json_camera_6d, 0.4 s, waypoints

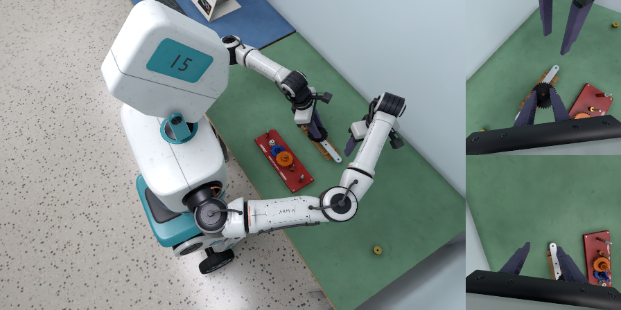R 431 -18 1019, 6 43 90, -98 20 -3, 70. L 309 -90 1082, 48 48 73, -27 88 -40, 32. Base. Camera 1056, -7 -43 -90
{"right": {"position": [0.431, -0.018, 1.019], "rotation": [0.193, 0.879, -0.437, -0.979, 0.202, -0.027], "gripper": 0.070}, "left": {"position": [0.309, -0.090, 1.082], "rotation": [0.833, 0.007, -0.554, -0.270, 0.878, -0.395], "gripper": 0.032}, "base": [0.000, 0.000, 0.000]}

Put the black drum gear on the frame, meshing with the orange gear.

{"right": {"position": [0.431, -0.017, 1.019], "rotation": [0.196, 0.878, -0.437, -0.978, 0.206, -0.025], "gripper": 0.070}, "left": {"position": [0.213, 0.015, 1.028], "rotation": [0.722, 0.242, -0.648, -0.551, 0.768, -0.327], "gripper": 0.000}, "base": [0.000, 0.000, 0.000]}
